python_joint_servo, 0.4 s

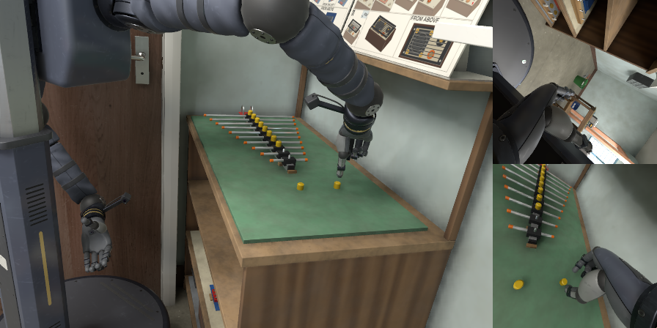R joints 72 103 -101 95 126 -32 -54, 373 -563 862, 0 1 -100, 94 34 0, 17, tips 15 24 125, 15 69 125, 7 43 74, -9 40 66, -21 39 60. L joints -6 4 -58 43 104 -70 12, 0 -104 621, -67 -57 48, 5 61 79, 96, tips 15 12 123, 21 -106 124, 4 -106 125, -13 -107 122, -28 -104 102. Torso joints 695. Base. Camera -488 -865 1217, 77 51 -38, 58 -81 9
right.servo_j([1.251, 1.798, -1.767, 1.655, 2.198, -0.560, -0.935])
right.gripper.move(0.017)
right.move_thumb(0.015, 0.024, 0.125)
right.move_index(0.015, 0.069, 0.125)
right.move_middle(0.007, 0.043, 0.074)
right.move_ring(-0.009, 0.040, 0.066)
right.move_little(-0.021, 0.039, 0.060)
left.servo_j([-0.106, 0.066, -1.007, 0.751, 1.821, -1.214, 0.207])
left.gripper.move(0.096)
left.move_thumb(0.015, 0.012, 0.123)
left.move_index(0.021, -0.106, 0.124)
left.move_middle(0.004, -0.106, 0.125)
left.move_ring(-0.013, -0.107, 0.122)
left.move_little(-0.028, -0.104, 0.102)
torso.move(0.695)
base.move(0.000, 0.000, 0.000)

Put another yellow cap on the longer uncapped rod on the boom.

right.servo_j([1.249, 1.789, -1.788, 1.648, 2.212, -0.540, -0.956])
right.move_thumb(0.015, 0.025, 0.124)
right.move_little(-0.021, 0.039, 0.059)
left.servo_j([-0.106, 0.065, -1.007, 0.748, 1.822, -1.215, 0.205])
